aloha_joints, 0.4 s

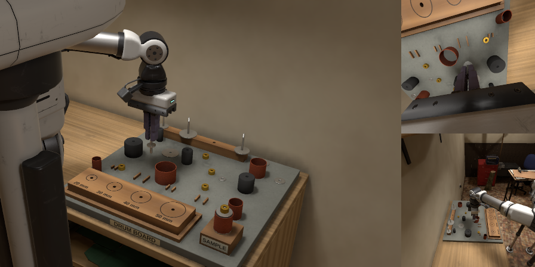R joints -65 103 92 115 79 82 131, 681 51 927, 1 0 -100, 1 100 0, 5. Torso joints 629. Base. Camera -163 -486 1455, 80 38 -46, 46 -89 7
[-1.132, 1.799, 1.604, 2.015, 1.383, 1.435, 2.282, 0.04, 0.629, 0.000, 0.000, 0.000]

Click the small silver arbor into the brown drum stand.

[-1.418, 1.814, 1.553, 2.278, 1.376, 1.430, 2.303, 0.00, 0.629, 0.000, 0.000, 0.000]
